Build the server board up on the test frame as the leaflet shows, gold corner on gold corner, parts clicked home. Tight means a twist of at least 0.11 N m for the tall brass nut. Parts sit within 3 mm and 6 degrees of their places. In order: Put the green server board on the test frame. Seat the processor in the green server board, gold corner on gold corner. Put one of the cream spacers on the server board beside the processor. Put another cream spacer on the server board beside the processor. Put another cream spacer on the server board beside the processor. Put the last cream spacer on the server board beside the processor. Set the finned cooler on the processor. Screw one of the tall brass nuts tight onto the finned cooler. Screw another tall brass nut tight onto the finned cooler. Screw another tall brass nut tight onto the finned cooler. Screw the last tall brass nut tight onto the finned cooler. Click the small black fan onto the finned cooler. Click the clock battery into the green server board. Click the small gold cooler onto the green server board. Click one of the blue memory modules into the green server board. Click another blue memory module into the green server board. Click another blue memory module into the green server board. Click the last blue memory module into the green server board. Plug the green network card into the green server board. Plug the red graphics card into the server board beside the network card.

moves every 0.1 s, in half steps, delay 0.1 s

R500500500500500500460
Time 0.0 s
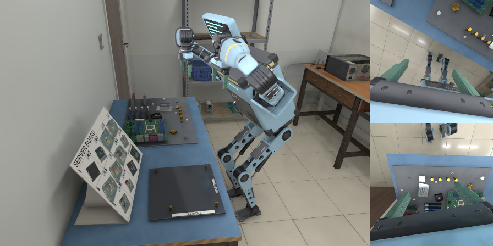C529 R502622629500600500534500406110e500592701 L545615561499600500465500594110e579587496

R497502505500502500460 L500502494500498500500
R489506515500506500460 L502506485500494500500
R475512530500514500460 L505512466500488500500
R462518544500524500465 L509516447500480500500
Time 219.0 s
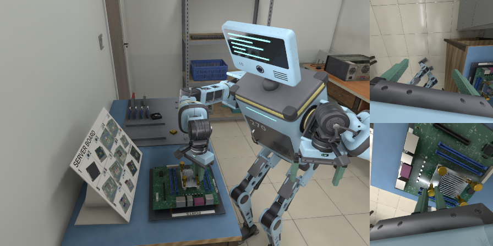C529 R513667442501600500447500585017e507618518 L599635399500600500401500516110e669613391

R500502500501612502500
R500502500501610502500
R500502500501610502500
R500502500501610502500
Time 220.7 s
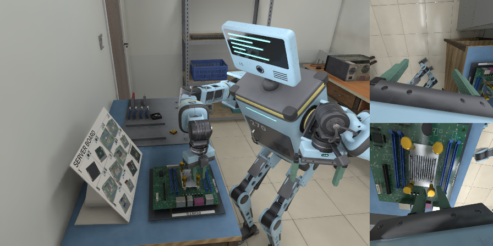C529 R513668442500600500589500545027e507616518 L599635399500600500401500516110e669613391

R500500500500460500500
R500500500500424500500
R500500500500402500500
R500500500499394498500
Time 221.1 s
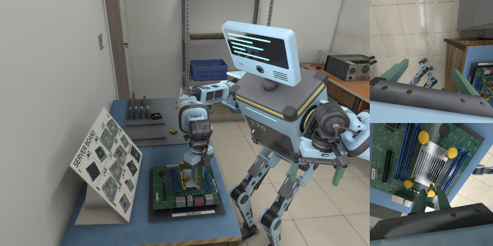C529 R513668442500600501566500575027e507617518 L599635399500600500401500516110e669613391

R500500500499390498500
R500500500500388500500
R500500500500390500500
R500500500500390500500
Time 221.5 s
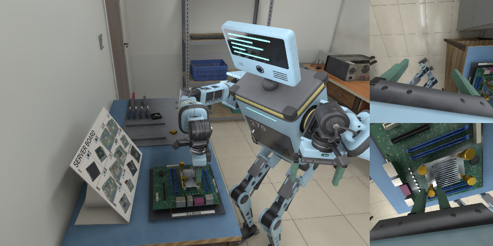C529 R513668442500600500488500599027e507618518 L599635399500600500401500516110e669613391

R500500500500390500500
R500500500500390500500
R500500500499390498500
R500500500499390498500
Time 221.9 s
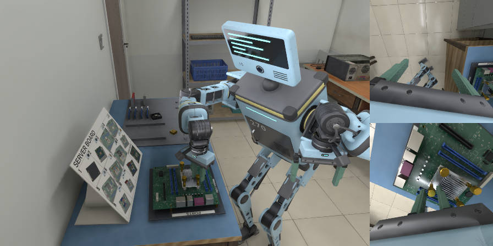C529 R513668442500600500413500550027e507619518 L599635399500600500401500516110e669613391

R500500500500388500500
R500500500500390500500
R500500500500390500500
R500500500499390498500
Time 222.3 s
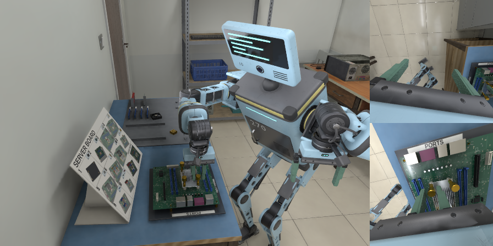C529 R513668442500600501405500469027e507620518 L599635399500600500401500516110e669613391

R500500500499390498500
R500500500500390500500
R500500500500390500500
R500500500500388500500
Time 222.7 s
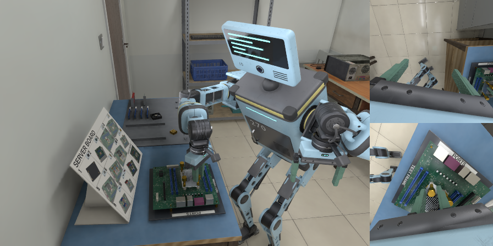C529 R513668442500600500459500409027e507621518 L599635399500600500401500516110e669613391

R500500500500390500500
R500500500500390500500
R500500500500390500500
R500500500502388499500
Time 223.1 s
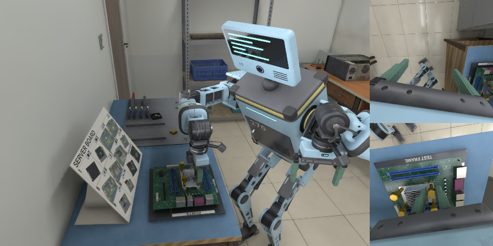C529 R513668442500600500540500408027e507621518 L599635399500600500401500516110e669613391

R500500500502390499500
R502500499499390498500
R500500500499396498500
R500500500500408500500
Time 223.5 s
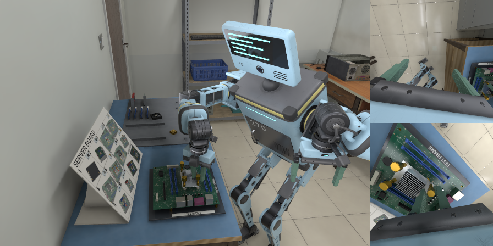C529 R513668442501600500594500467027e507621517 L599635399500600500401500516110e669613391

R500500500500444500500
hold
R500500500500498500500
hold
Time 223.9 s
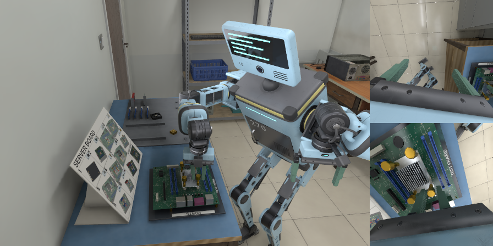C529 R513668442500600500600500491027e507622517 L599635399500600500401500516110e669613391

R500500500500500500473
hold
hold
R500500500
R500500500500508500500
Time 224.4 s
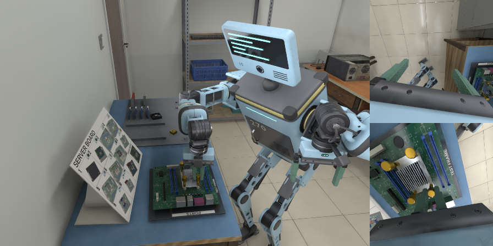C529 R513668442500600500600500491017e507622517 L599635399500600500401500516110e669613391

R500500500500540500500
R500500500501576502500
R500500500501598502500
R500500500501608502500
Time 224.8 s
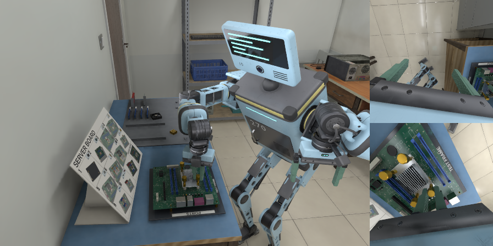C529 R513668442500600501589500454017e507621517 L599635399500600500401500516110e669613391

R500500500500610500500
R500500500501610502500
R500500500501610502500e502492499
R500500500501610502500
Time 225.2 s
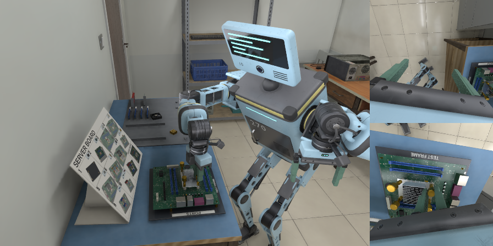C529 R513668442500600500526500403017e507621517 L599635399500600500401500516110e669613391

R500500500501610502500
R500500500501612502500
R500500500501610502500
R500500500501610502500
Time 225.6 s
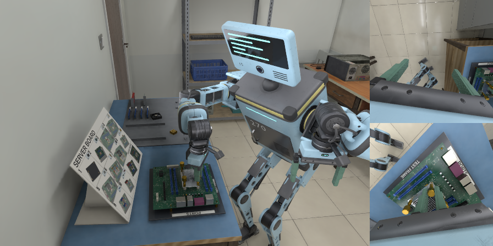C529 R513668442500600500446500416017e507620518 L599635399500600500401500516110e669613391

R500500500501612502500
R500500500501610502500
R500500500501610502500
R500500500501610502500
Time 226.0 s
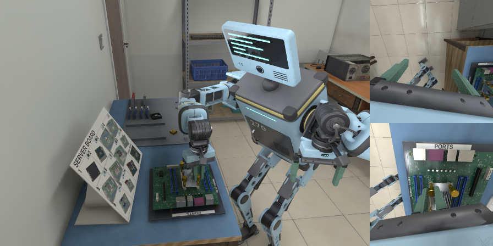C529 R513668442500600500401500484017e507620518 L599635399500600500401500516110e669613391

R500500500500610500500
R500500500500612500500
R500500500501612502500e503490497
R500500500501610502500
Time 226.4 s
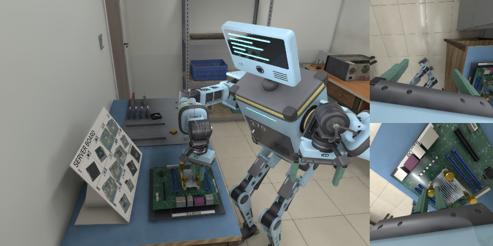C529 R513668442500600500422500563017e507619518 L599635399500600500401500516110e669613391

R500500500501610502500
R500500500501610502500
R500500500501610502500
R500500500501610502500
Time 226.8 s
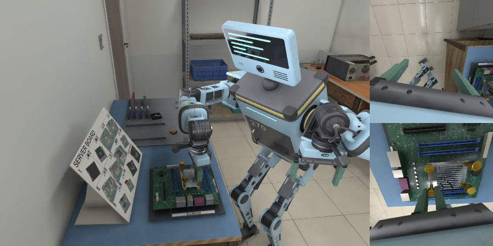C529 R513668442500600500493500600017e507618518 L599635399500600500401500516110e669613391

R500500500501610502500
R500500500501610502500
R500498500500606500500
R500498500500592500500
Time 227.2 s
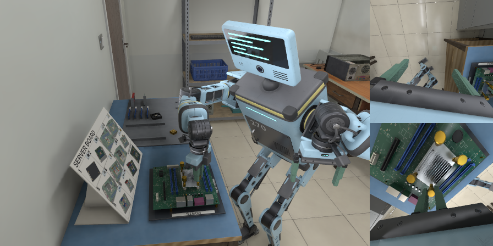C529 R513668442500600500569500573017e507617518 L599635399500600500401500516110e669613391

R500498500500556500500
R500498500500520500500
hold
hold
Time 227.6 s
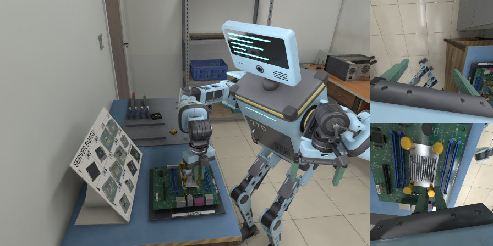C529 R513668442500600500589500545017e507617518 L599635399500600500401500516110e669613391

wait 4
R500496500
hold
hold
R500496500500500500510
hold
hold
R500502500
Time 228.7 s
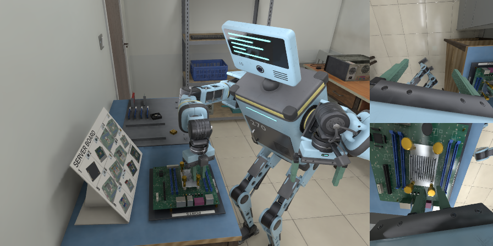C529 R513667442500600500589500545027e507617518 L599635399500600500401500516110e669613391

R500502500502478499500
R500502500502440499500
R500500500500410500500
R500500500500396500500
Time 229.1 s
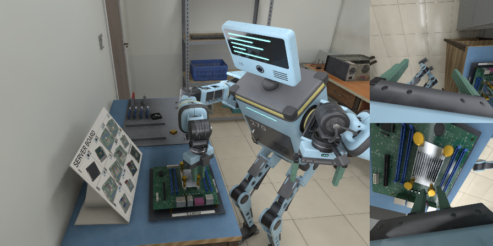C529 R513667442500600501565499576027e507618518 L599635399500600500401500516110e669613391

R500500500500392500500
R500500500500390500500
R500500500499390498500
R500502500499390498500
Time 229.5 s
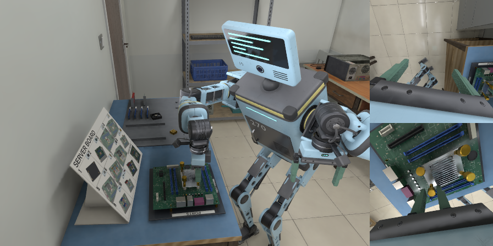C529 R513667442500600501488499599027e507618517 L599635399500600500401500516110e669613391

R500502500500390500500
R500500500500388500500
R500498500499390498500
R500500500499390498500
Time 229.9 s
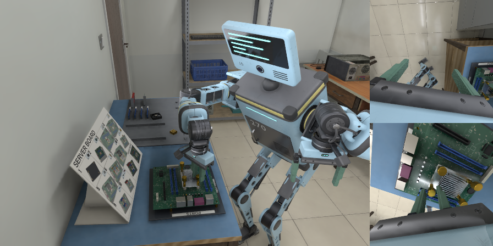C529 R513667442500600501419500558027e507619517 L599635399500600500401500516110e669613391

R500500500500390500500
R500500500500390500500
R500500500500390500500
R500500500499390498500
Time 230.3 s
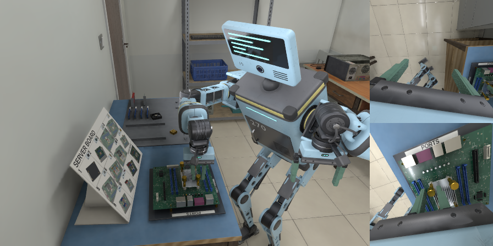C529 R513667442500600501402500479027e507620517 L599635399500600500401500516110e669613391

R500500500499390498500
R500500500500388500500
R500500500500390500500
R500500500500390500500
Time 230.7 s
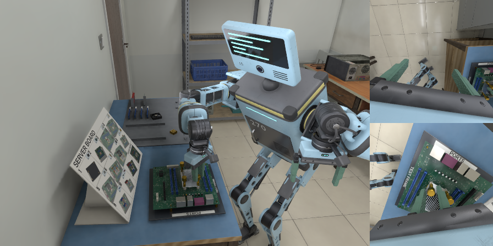C529 R513667442500600501450500413027e507621517 L599635399500600500401500516110e669613391

R500500500499388498500
R500500500499390498500
R500500500500390500500
R500500500500390500500
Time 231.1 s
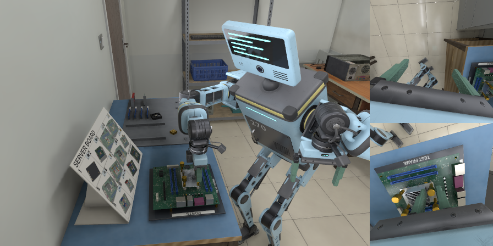C529 R513667442500600500530500405027e507621518 L599635399500600500401500516110e669613391

R500500500500388500500
R500500500500390500500
R500500500500394500500
R500500500500398500500
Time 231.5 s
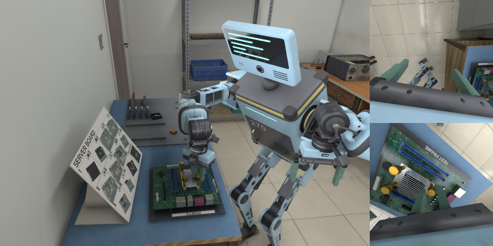C529 R513667442500600500591500458027e507621518 L599635399500600500401500516110e669613391

R500500500500424500500
R500500500500464500500
hold
hold
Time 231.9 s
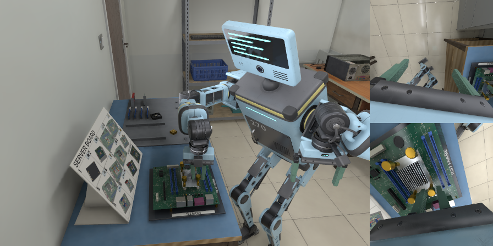C529 R513667442500600500600500491027e507621518 L599635399500600500401500516110e669613391

hold
hold
hold
R500502500
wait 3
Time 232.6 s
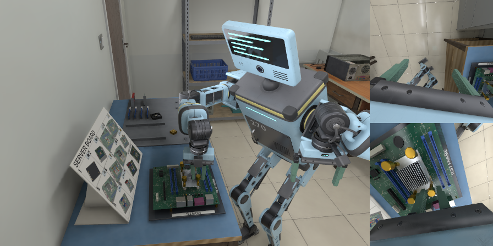C529 R513668442500600500600500491027e507622517 L599635399500600500401500516110e669613391

R500500500500500500473
hold
hold
hold
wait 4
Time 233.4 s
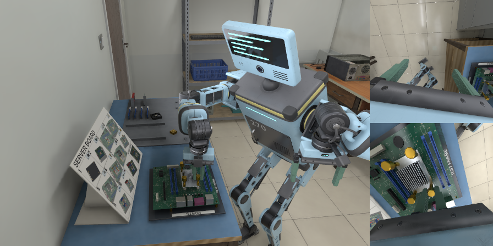C529 R513668442500600500600500491017e507622517 L599635399500600500401500516110e669613391

R500500500500520500500
R500500500500558500500
R500500500500588500500
R500500500501604502500
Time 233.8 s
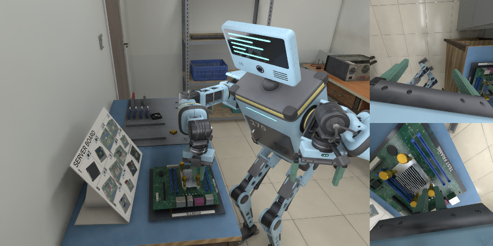C529 R513668442500600500589500454017e507622518 L599635399500600500401500516110e669613391

R500500500501610502500
R500500500500610500500
R500500500500610500500e500488500
R500500500500612500500
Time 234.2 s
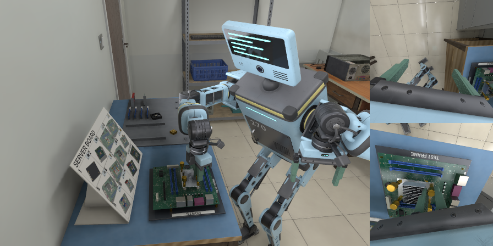C529 R513668442500600500526500404017e507621518 L599635399500600500401500516110e669613391

R500500500501610502500
R500500500501610502500
R500500500500612500500
R500500500500612500500
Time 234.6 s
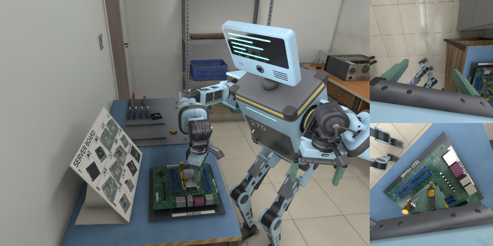C529 R513668442500600500446500416017e507620518 L599635399500600500401500516110e669613391

R500500500501610502500
R500500500501610502500
R500500500500610500500
R500500500500610500500
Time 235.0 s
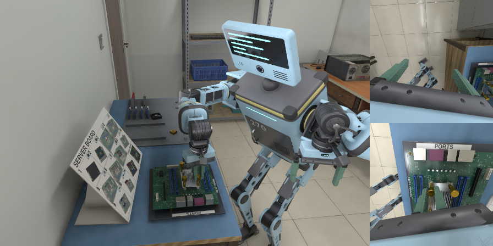C529 R513668442500600500401500483017e507619518 L599635399500600500401500516110e669613391

R500500500500612500500
R499500498500610500500
R499500498501610502500
R499500498501610502500
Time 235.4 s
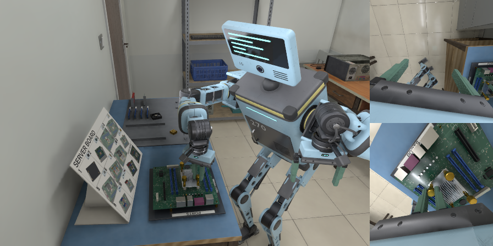C529 R513668442500600500421500562017e507619518 L599635399500600500401500516110e669613391

R500500500501610502500
R500500500501610502500
R500498500501610502500
R500498500501610502500
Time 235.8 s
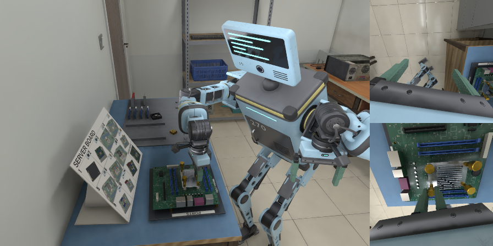C529 R513668442500600500493500600017e507619518 L599635399500600500401500516110e669613391

R500498500501610502500
R500498500501612502500
R500498500501608502500
R500498500500600500500
